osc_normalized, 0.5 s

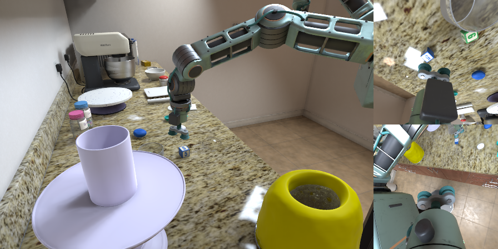R 379 -14 1335, 2 63 -77, 94 -28 -21, 40. L 670 371 990, 9 0 -100, 100 0 9, 40. Camera 313 994 1384, 41 -80 -44, -89 -45 -2

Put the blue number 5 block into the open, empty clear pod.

[0.000, 0.000, 0.000, 0.000, 0.000, 0.000, -1.00, 0.007, 0.015, -0.122, -0.012, -0.003, -0.002, 1.00]
